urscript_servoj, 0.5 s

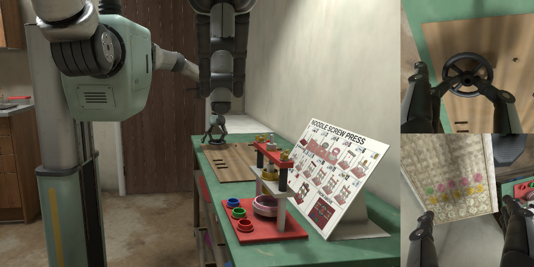R joints 4 138 -10 102 -73 46 13, 376 -544 441, 0 0 -100, 0 100 0, 126, tips 0 -75 145, 23 74 147, 0 74 147, -23 74 147. L joints 87 82 -119 58 -62 16 -107, 349 745 60, 0 0 -100, 100 6 0, 18, tips 0 19 144, 23 -83 144, 0 -17 146, -23 -80 144. Torso joints 749. Base. Camera 377 -894 469, -7 97 -22, 100 7 -1
servoj([0.0742, 2.4150, -0.1817, 1.7802, -1.2784, 0.8034, 0.2194]) # right
rq_move(0) # right
set_thumb([0.000, -0.075, 0.145]) # right
set_index([0.023, 0.074, 0.147]) # right
set_middle([0.000, 0.074, 0.147]) # right
set_ring([-0.023, 0.074, 0.147]) # right
servoj([1.5209, 1.4310, -2.0703, 1.0059, -1.0904, 0.2747, -1.8669]) # left
rq_move(218) # left
set_thumb([0.000, 0.019, 0.144]) # left
set_index([0.023, -0.083, 0.144]) # left
set_middle([0.000, -0.017, 0.146]) # left
set_ring([-0.023, -0.080, 0.144]) # left
set_torso([0.749])
set_base([0.000, 0.000, 0.0000])

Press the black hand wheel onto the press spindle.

servoj([1.6666, 1.4929, -1.8966, 1.4273, -1.3468, 0.0409, -1.5074]) # left
rq_move(249) # left
set_thumb([0.000, -0.009, 0.130]) # left
set_index([0.023, -0.088, 0.140]) # left
set_middle([0.000, 0.024, 0.120]) # left
set_ring([-0.023, -0.080, 0.145]) # left
set_base([0.000, 0.000, 0.0004])
